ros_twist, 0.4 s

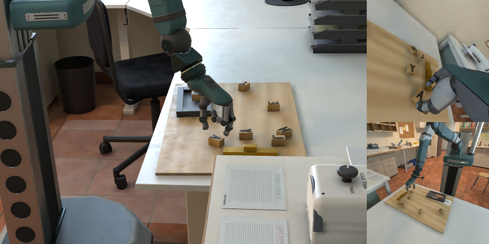R 496 -326 57, -5 -3 -100, 83 -56 -3, 28, tips 15 17 124, 15 76 125, 7 44 75. Base. Camera 452 -1701 732, -2 90 -43, 100 1 -4

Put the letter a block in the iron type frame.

twist: {linear: {x: -0.004, y: -0.005, z: -0.048}, angular: {x: 0.07, y: -0.05, z: -0.12}}
gripper: {position: 0.028}
thumb: {thumb_x: 0.000, thumb_y: 0.000, thumb_z: 0.000}
index: {index_x: 0.000, index_y: 0.000, index_z: 0.000}
middle: {middle_x: 0.000, middle_y: 0.000, middle_z: 0.000}
cmd_vel: {linear: {x: 0.000, y: 0.000}, angular: {z: 0.000}}
